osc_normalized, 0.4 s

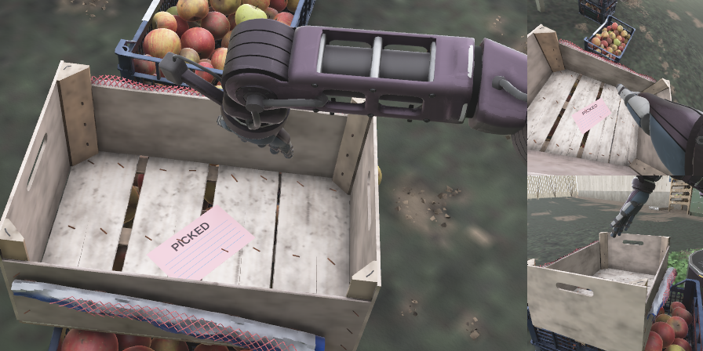R 633 -2 487, 1 45 -89, 40 -82 -41, 24, tips 47 87 63, 23 118 84, 4 129 85, -15 122 82, -33 105 70. Camera 218 340 1122, 46 -45 -76, -67 -74 3

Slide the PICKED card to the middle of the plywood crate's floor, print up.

[-0.012, 0.002, 0.049, 0.000, 0.000, 0.000, 0.41, 0.000, 0.000, 0.000, 0.000, 0.000, 0.000, 0.000, 0.000, 0.000, 0.000, 0.000, 0.000, 0.000, 0.000, 0.000]
